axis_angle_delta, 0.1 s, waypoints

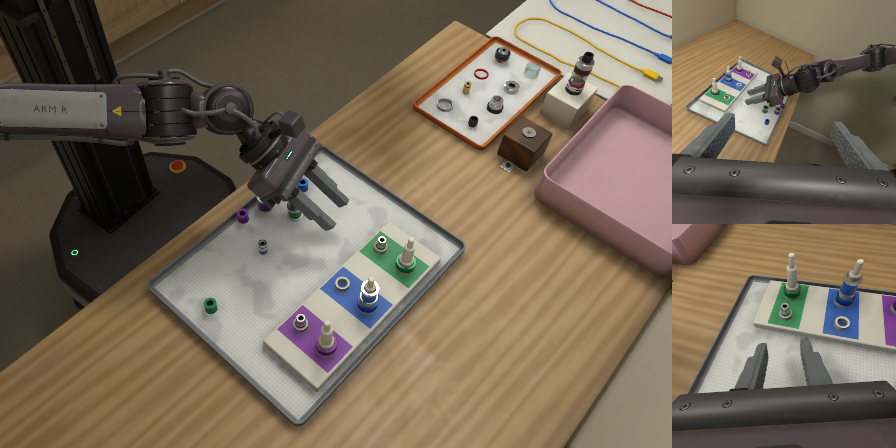R 646 -77 62, 76 16 -63, 21 -98 0, 36. L 535 185 317, 7 -89 -45, -96 -18 21, 110. Camera 952 -529 790, -32 49 -81, 81 59 4

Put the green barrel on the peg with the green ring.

right position: -3.9 -0.3 -0.5; rotation: -0.06 0.28 0.96 2.1
left position: 0.1 0.1 -0.1; rotation: 0.74 -0.39 0.55 0.1
